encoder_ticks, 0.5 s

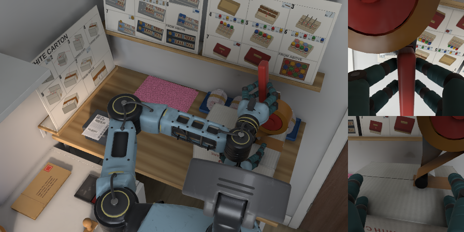R joints 8 -4 -53 108 -56 -55 142, 505 74 1093, 98 17 -11, 17 -99 0, 112, tips 19 -66 131, 19 66 131, -19 66 132, -19 -66 131. L joints 95 33 -93 121 2 -87 12, 575 57 1285, 100 -1 1, 1 99 -17, 15, tips 19 16 130, 19 -15 129, -19 -15 130, -19 16 131. Torso joints 789. Base. Camera -211 -37 1993, 61 30 -74, 43 -90 -1
2138,2005,1445,3280,1416,1425,3660,112,19,-66,131,19,66,131,-19,66,132,-19,-66,131,3123,2424,987,3423,2073,1058,2190,15,19,16,130,19,-15,129,-19,-15,130,-19,16,131,789,0,0,2048

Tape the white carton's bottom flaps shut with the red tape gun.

2138,2002,1447,3271,1416,1425,3665,112,19,-66,131,19,66,131,-19,69,130,-19,-66,132,3100,2616,992,3506,2052,1164,2270,0,19,-12,115,19,27,97,-19,29,94,-19,-29,97,788,0,0,2048
